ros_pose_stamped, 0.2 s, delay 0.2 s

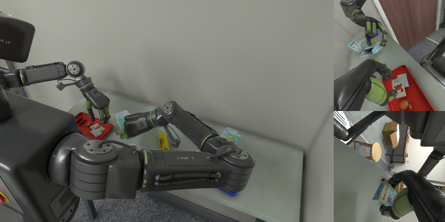R 390 -69 77, 41 62 -67, -83 56 1, 51, tips 15 13 124, 24 80 125, 6 80 126, -10 43 56, -22 42 51. L 407 99 47, -14 1 -99, 7 100 0, 31, tips 15 -24 124, 24 -70 125, 6 -70 125, -9 -40 66, -21 -39 60. Base. Camera -195 -481 773, 70 31 -65, 42 -91 1
right_pose: {position: {x: 0.3897, y: -0.0688, z: 0.0771}, orientation: {x: -0.427, y: 0.807, z: 0.193, w: 0.359}}
right_gripper: {position: 0.0511}
right_thumb: {thumb_x: 0.0149, thumb_y: 0.0135, thumb_z: 0.1244}
right_index: {index_x: 0.0235, index_y: 0.0795, index_z: 0.1254}
right_middle: {middle_x: 0.0059, middle_y: 0.0796, middle_z: 0.1255}
right_ring: {ring_x: -0.0098, ring_y: 0.0427, ring_z: 0.0560}
right_little: {little_x: -0.0219, little_y: 0.0420, little_z: 0.0509}
left_pose: {position: {x: 0.4066, y: 0.0987, z: 0.0467}, orientation: {x: -0.033, y: -0.997, z: -0.003, w: 0.071}}
left_gripper: {position: 0.0308}
left_thumb: {thumb_x: 0.0154, thumb_y: -0.0243, thumb_z: 0.1241}
left_index: {index_x: 0.0238, index_y: -0.0698, index_z: 0.1252}
left_middle: {middle_x: 0.0060, middle_y: -0.0703, middle_z: 0.1249}
left_ring: {ring_x: -0.0095, ring_y: -0.0401, ring_z: 0.0657}
left_little: {little_x: -0.0214, little_y: -0.0388, little_z: 0.0598}
base: {forward: 0.0000, left: 0.0000, turn_left: 0.000}

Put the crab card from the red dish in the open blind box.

right_pose: {position: {x: 0.3897, y: -0.0686, z: 0.0770}, orientation: {x: -0.427, y: 0.807, z: 0.193, w: 0.359}}
right_gripper: {position: 0.0361}
right_thumb: {thumb_x: 0.0157, thumb_y: 0.0323, thumb_z: 0.1215}
right_index: {index_x: 0.0228, index_y: 0.0703, index_z: 0.1245}
right_middle: {middle_x: 0.0057, middle_y: 0.0714, middle_z: 0.1236}
right_ring: {ring_x: -0.0100, ring_y: 0.0425, ring_z: 0.0560}
right_little: {little_x: -0.0215, little_y: 0.0420, little_z: 0.0507}
left_pose: {position: {x: 0.4048, y: 0.0992, z: 0.0466}, orientation: {x: 0.112, y: -0.992, z: -0.007, w: 0.057}}
left_gripper: {position: 0.0319}
left_thumb: {thumb_x: 0.0154, thumb_y: -0.0236, thumb_z: 0.1242}
left_index: {index_x: 0.0238, index_y: -0.0704, index_z: 0.1251}
left_middle: {middle_x: 0.0060, middle_y: -0.0709, middle_z: 0.1249}
left_little: {little_x: -0.0212, little_y: -0.0391, little_z: 0.0592}
base: {forward: 0.0001, left: 0.0000, turn_left: 0.000}
